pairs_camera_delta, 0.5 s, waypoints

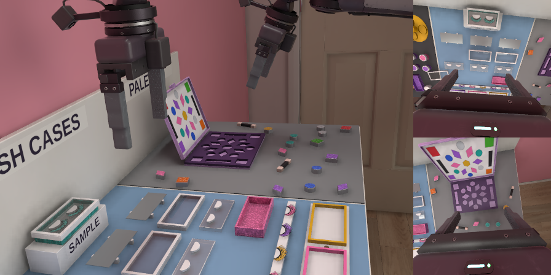R 117 -137 988, -29 85 44, 34 -34 88, 103. L -87 -19 597, 7 94 35, 29 -35 89, 110. Base. Camera 391, -7 -94 -35

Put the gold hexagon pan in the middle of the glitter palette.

R: position x=+36 y=+80 z=+117 rotation rx=-6.4 ry=+15.2 rz=-11.0 grip=-71 | L: position x=+0 y=+0 z=+0 rotation rx=+0.1 ry=+0.0 rz=+0.0 | base forward=+0 left=+0 turn_left=+0.0
